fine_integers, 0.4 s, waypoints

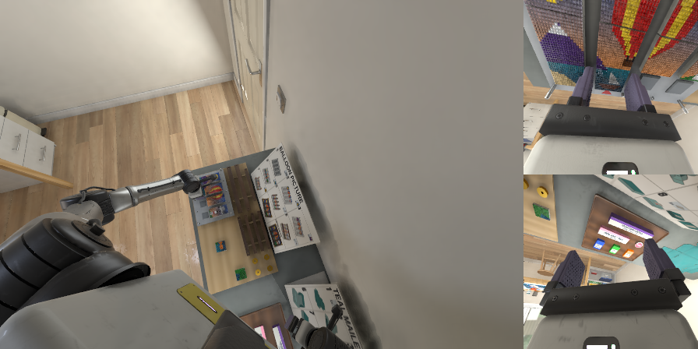R 74 -210 1077, -20 7 -98, -7 -100 -6, 94. L 255 441 861, 0 0 -100, -63 -77 0, 51. Base. Camera 207 31 1795, 30 20 -93, 56 -83 0
7442,-21047,107724,-30579,944,3196,9400,25493,44104,86104,-29583,10545,-72,5097,0,0,0

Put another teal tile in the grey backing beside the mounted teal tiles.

7442,-21044,107723,-30579,944,3197,9400,23967,41565,88988,-29499,10649,23,5097,-5,-7,1
